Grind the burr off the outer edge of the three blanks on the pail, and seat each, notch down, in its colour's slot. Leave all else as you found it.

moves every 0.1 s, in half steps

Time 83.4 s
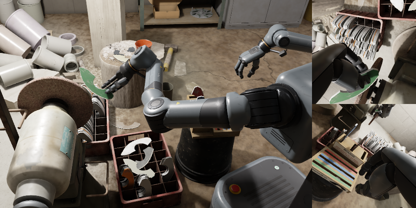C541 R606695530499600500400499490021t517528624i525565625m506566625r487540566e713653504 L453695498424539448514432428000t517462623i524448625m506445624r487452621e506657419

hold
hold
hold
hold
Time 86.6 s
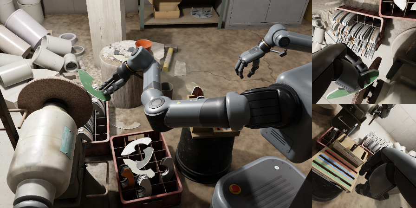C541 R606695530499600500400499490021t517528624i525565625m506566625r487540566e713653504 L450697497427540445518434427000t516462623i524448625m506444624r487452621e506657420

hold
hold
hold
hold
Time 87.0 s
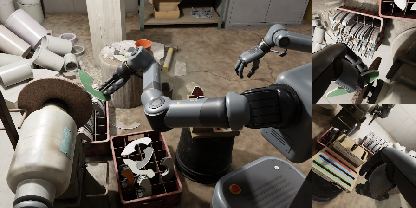C541 R606695530499600500400499490021t517528624i525565625m506566625r487540566e713653504 L450697497427540445518434427000t516462623i524448625m506444624r487452621e506657420

Lt508469485i498524487
hold
hold
hold
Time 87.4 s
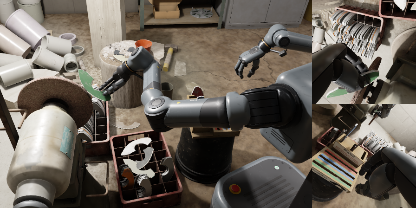C541 R606695530499600500400499490021t517528624i525565625m506566625r487540566e713653504 L450697497427540445518434427000t516462623i524448625m506445624r487452621e506657420

hold
hold
hold
hold
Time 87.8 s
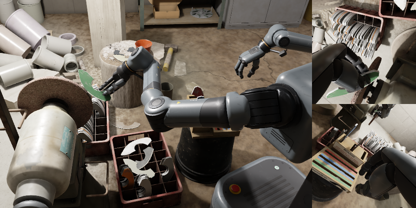C541 R606695530499600500400499490021t517528624i525565625m506566625r487540566e713653504 L450697497427540445518434427000t516462623i524449624m506445624r487452621e506657420

hold
hold
hold
hold
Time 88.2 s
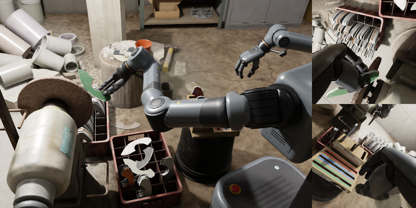C541 R606695530499600500400499490021t517528624i525565625m506566625r487540566e713653504 L450697497427540445518434427000t516462623i524449624m506445624r487452621e506657420

L498500501
L497500502500500503500
L495498504
L494498505500498503500
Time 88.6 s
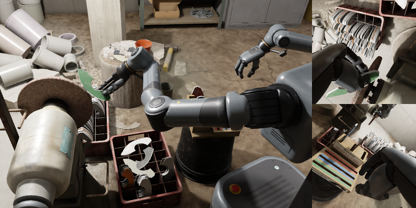C541 R606695530499600500400499490021t517528624i525565625m506566625r487540566e713653504 L449697497426539445519434428000t516462623i524449624m506445624r487452621e507657421

L495498507500498503500
hold
hold
Lt509468484i498523488m500511495
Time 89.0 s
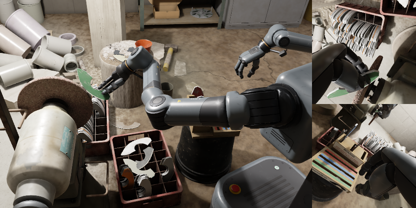C541 R606695530499600500400499490021t517528624i525565625m506566625r487540566e713653504 L449697498426538444520434428000t516462623i524449624m506445624r487452621e507657423

hold
hold
hold
hold
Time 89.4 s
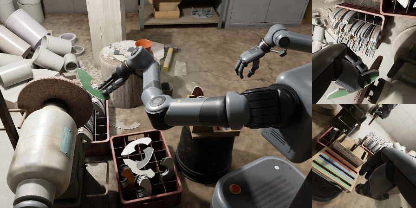C541 R606695530499600500400499490021t517528624i525565625m506566625r487540566e713653504 L449697498426538444520434428000t517462623i524448625m506445624r487452621e507657422

hold
hold
hold
L505494503
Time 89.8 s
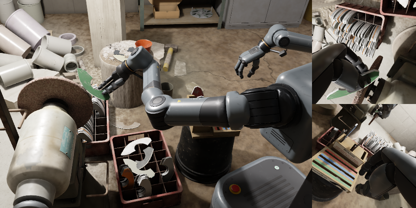C541 R606695530499600500400499490021t517528624i525565625m506566625r487540566e713653504 L449697498426538444520434428000t517462623i524448625m506445624r487452621e507657422

L512490506
L515488506
L515490506
L508492504
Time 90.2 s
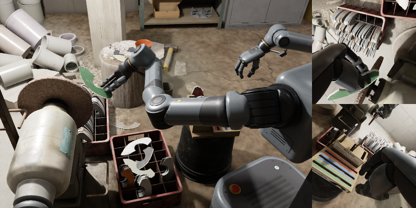C541 R606695530499600500400499490021t517528624i525565625m506566625r487540566e713653504 L452695500426538444520434428000t517462623i524448625m506445624r487452621e507657423

L504496502
hold
hold
hold
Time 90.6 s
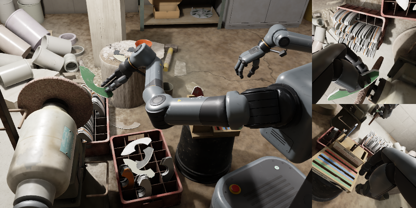C541 R606695530499600500400499490021t517528624i525565625m506566625r487540566e713653504 L452695500426538444520434428000t517462623i524448625m506445624r487452621e507657423

hold
hold
hold
hold
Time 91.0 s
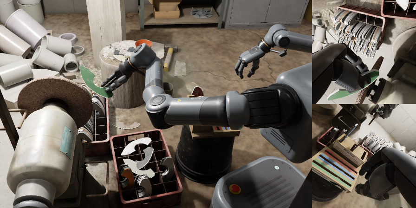C541 R606695530499600500400499490021t517528624i525565625m506566625r487540566e713653504 L452695500426538444520434428000t517462623i524448625m506445624r487452621e507657423

L499500498498500501500
L494504499498496504500
L490508497496494508500
L488510497496492511500
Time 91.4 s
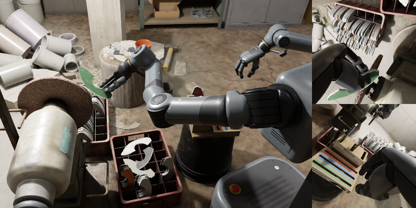C541 R606695530499600500400499490021t517528624i525565625m506566625r487540566e713653504 L450696499427534441525433430000t517462623i524448625m506445624r487452621e508657425

L488510497496492508500
L490508497498494504500
L493504498500494500500
L496502498502494496500
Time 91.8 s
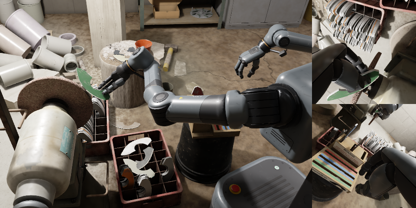C541 R606695530499600500400499490021t517528624i525565625m506566625r487540566e713653504 L449697498429532437530433432000t517462623i524448625m506445624r487452621e509658428

hold
L499498498
Lt507468484
hold
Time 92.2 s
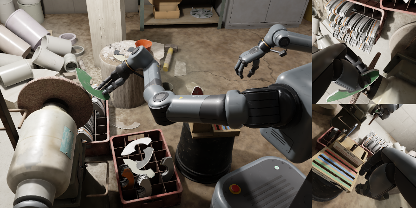C541 R606695530499600500400499490021t517528624i525565625m506566625r487540566e713653504 L449697498430533437530433432000t517462623i524448625m506445624r487452621e509658428

hold
hold
hold
hold
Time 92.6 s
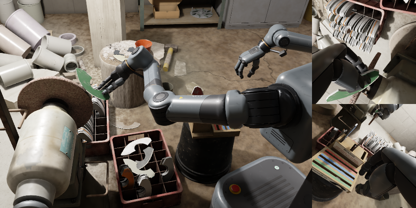C541 R606695530499600500400499490021t517528624i525565625m506566625r487540566e713653504 L449697498430533437530433432000t517462623i524448625m506445624r487452621e509658428

hold
hold
hold
L500500500499502496500
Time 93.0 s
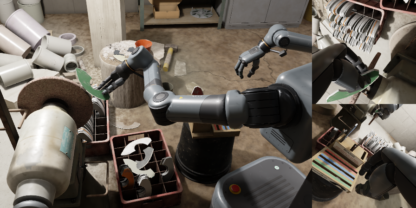C541 R606695530499600500400499490021t517528624i525565625m506566625r487540566e713653504 L449697498430533437530433432000t517462623i524448625m506445624r487452621e509658428

L500500500499502493500
L500498500
hold
hold
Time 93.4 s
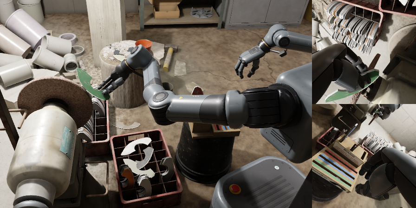C541 R606695530499600500400499490021t517528624i525565625m506566625r487540566e713653504 L449697498431535437527432432000t517462623i524448625m506446624r487452621e509657428

hold
hold
hold
hold
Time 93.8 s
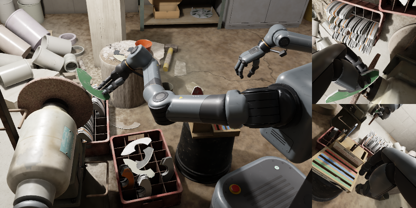C541 R606695530499600500400499490021t517528624i525565625m506566625r487540566e713653504 L449697498431535437527432432000t517462623i524448625m506446624r487452621e509657428

hold
hold
hold
hold
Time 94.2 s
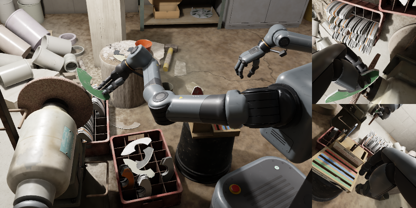C541 R606695530499600500400499490021t517528624i525565625m506566625r487540566e713653504 L449697498431535437527432432000t517462623i524448625m506446624r487452621e509657428

hold
hold
L498500501
hold
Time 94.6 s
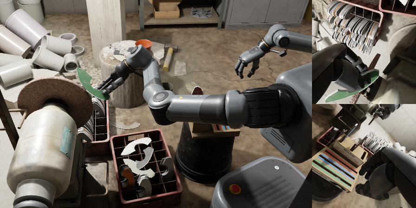C541 R606695530499600500400499490021t517528624i525565625m506566625r487540566e713653504 L448697499431535437527432432000t517462623i524448625m506446624r487452621e509657428

hold
hold
hold
hold
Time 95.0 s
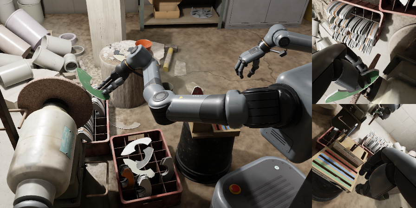C541 R606695530499600500400499490021t517528624i525565625m506566625r487540566e713653504 L448697499431535437527432432000t517462623i524448625m506446624r487452621e509657428

L500498500501502502500
L503498500498504504500t506468484
L506498501498508507500
L503500500496512514500
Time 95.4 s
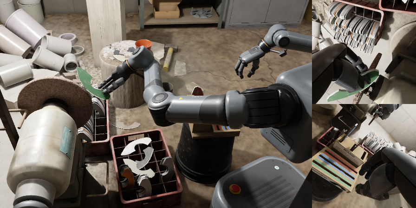C541 R606695530499600500400499490021t517528624i525565625m506566625r487540566e713653504 L449697499428533439527432432000t517462623i524448625m506445624r487452621e509658427

L494504499492516519500
L487508500490520523500
L483510498491522527500
L483510498490520526500
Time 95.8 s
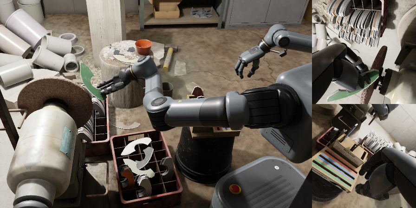C541 R606695530499600500400499490021t517528624i525565625m506566625r487540566e713653504 L446698499415513450529433432000t517462623i524448625m506445624r487452621e508659423

L483510498492516522500
L486504498
L492502496500500503500
L496500498500498497500
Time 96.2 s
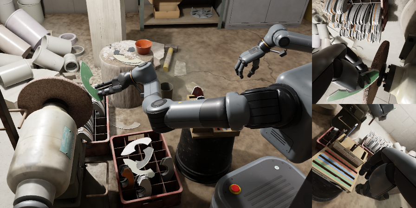C541 R606695530499600500400499490021t517528624i525565625m506566625r487540566e713653504 L443699499412506453531433432000t517462623i524448625m506445624r487452621e508660421

L498500501500498497500
hold
hold
hold
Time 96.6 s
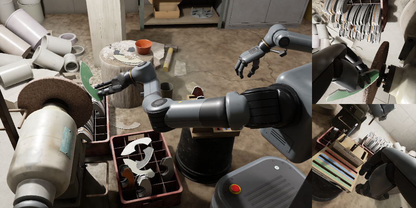C541 R606695530499600500400499490021t517528624i525565625m506566625r487540566e713653504 L443699499412507453531433433000t517462623i524448625m506445624r487452621e508660422

hold
hold
hold
hold
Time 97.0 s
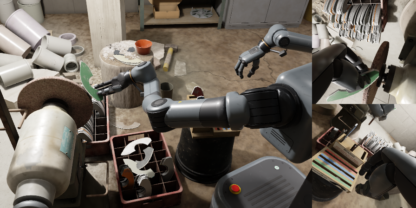C541 R606695530499600500400499490021t517528624i525565625m506566625r487540566e713653504 L443699499412507453531433433000t517462623i524448625m506445624r487452621e508660422

hold
hold
L500500497503500498500
L500498497505502496500
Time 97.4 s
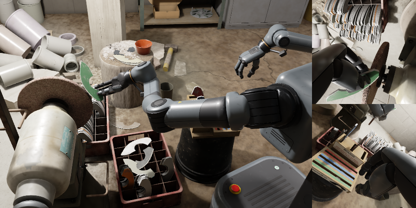C541 R606695530499600500400499490021t517528624i525565625m506566625r487540566e713653504 L443699499412508453530433432000t516462623i524448625m506445624r487452621e508660421

hold
L500500500
hold
hold
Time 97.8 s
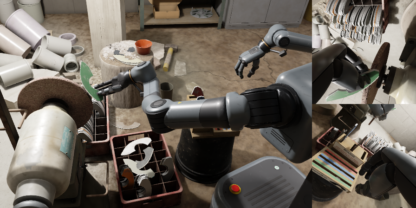C541 R606695530499600500400499490021t517528624i525565625m506566625r487540566e713653504 L443699499412509454529434431000t516462623i524448625m506445624r487452621e507659420

L500500500501500502500
L498500501
Le497494502
hold
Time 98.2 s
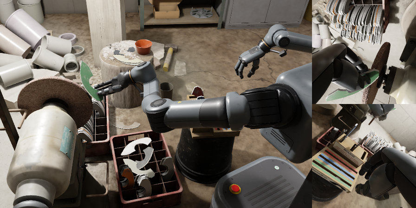C541 R606695530499600500400499490021t517528624i525565625m506566625r487540566e713653504 L443699499412509454529434431000t516462623i524448625m506445624r487452621e507659421

L497498502
L495496504500500503500
L495496504498500504500
L495498504498500504500
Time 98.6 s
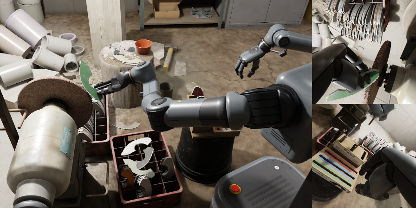C541 R606695530499600500400499490021t517528624i525565625m506566625r487540566e713653504 L442698500412507454531434431000t516462623i524448625m506445624r487452621e507659422

hold
L498500501
hold
hold
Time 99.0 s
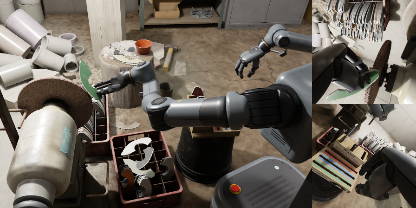C541 R606695530499600500400499490021t517528624i525565625m506566625r487540566e713653504 L442698500412506454531434431000t516462623i524448625m506445624r487452621e508659422

hold
hold
hold
hold
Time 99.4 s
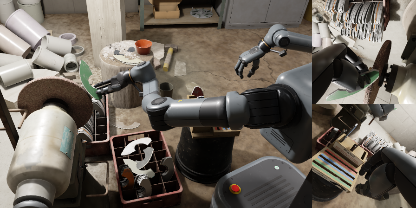C541 R606695530499600500400499490021t517528624i525565625m506566625r487540566e713653504 L442698500412506454531434431000t516462623i524448625m506445624r487452621e508659422

hold
hold
hold
L500498500502500499500t508469485m500511494
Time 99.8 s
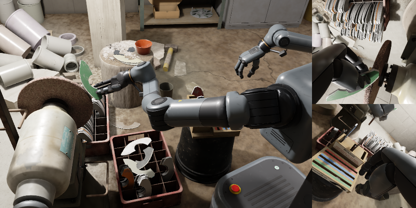C541 R606695530499600500400499490021t517528624i525565625m506566625r487540566e713653504 L442698500412506454531434431000t516462623i524448625m506445624r487452621e508659422

hold
hold
hold
hold
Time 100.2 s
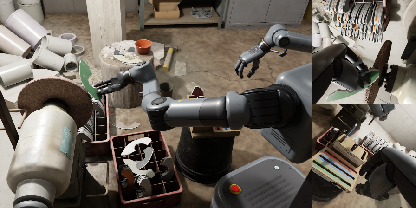C541 R606695530499600500400499490021t517528624i525565625m506566625r487540566e713653504 L442698500412507454531434431000t517462623i524448625m506445624r487452621e507659422

hold
L498500501
hold
L504498502500502503500
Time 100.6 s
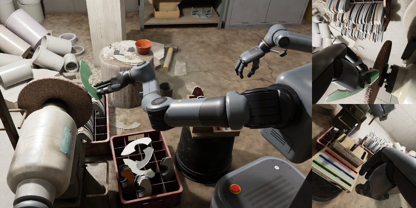C541 R606695530499600500400499490021t517528624i525565625m506566625r487540566e713653504 L442698500411507454531434431000t517462623i524448625m506446624r487452621e508659422

L507496502498504504500
L502496503496508508500
L498498504496510511500
L495500504494514515500
